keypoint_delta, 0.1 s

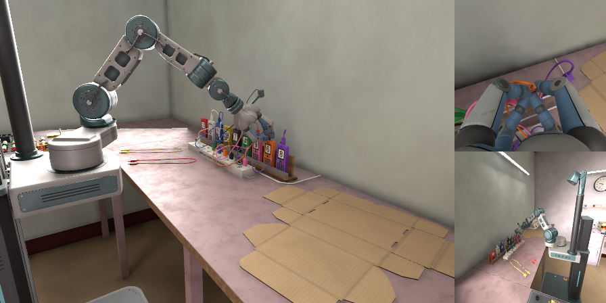R 148 278 1085, 69 69 21, -31 54 -79, 0, tips 0 -10 152, 20 0 158, 0 7 152, -9 0 152. Base. Camera 416, 0 30 95, 100 -1 0

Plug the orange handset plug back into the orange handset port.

R500508500500501500500501500t500525481i447500451m500463464r538500463 B500500500
